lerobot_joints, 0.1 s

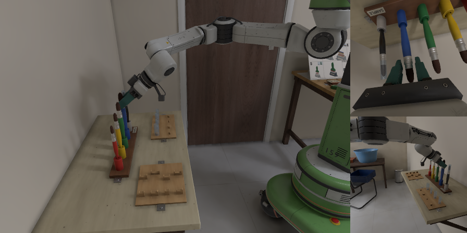R joints 66 94 -100 76 -123 44 -125, 983 -335 181, 70 -34 -64, 44 90 0, 35. Torso joints 388. Camera 1158 489 526, -39 -80 -46, -89 46 -4
{"j1.pos": 66.1, "j2.pos": 94.0, "j3.pos": -99.6, "j4.pos": 76.2, "j5.pos": -123.3, "j6.pos": 44.1, "j7.pos": -125.2, "grip.pos": 37, "t1.pos": 387.9}

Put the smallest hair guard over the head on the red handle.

{"j1.pos": 70.2, "j2.pos": 95.6, "j3.pos": -99.8, "j4.pos": 84.3, "j5.pos": -125.5, "j6.pos": 46.8, "j7.pos": -120.5, "grip.pos": 37, "t1.pos": 387.9}
